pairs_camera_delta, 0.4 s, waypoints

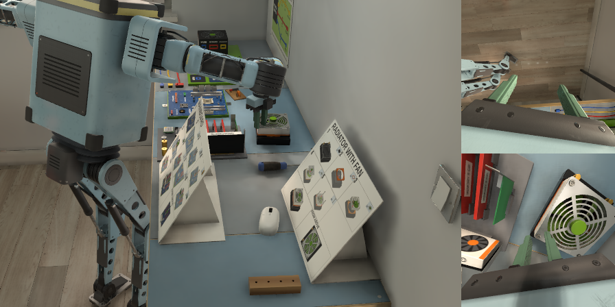R 111 -112 1975, -1 85 53, 74 -35 58, 26. L -640 -460 2157, -3 84 54, 20 -52 83, 82. Base. Camera 1021, 2 -85 -53

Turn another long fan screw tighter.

R: position x=+8 y=-8 z=-4 rotation rx=+0.3 ry=-42.1 rz=-25.8 | L: position x=+0 y=+0 z=+0 rotation rx=+0.0 ry=+0.4 rz=-0.4 grip=+1 | base forward=+0 left=+0 turn_left=+0.0
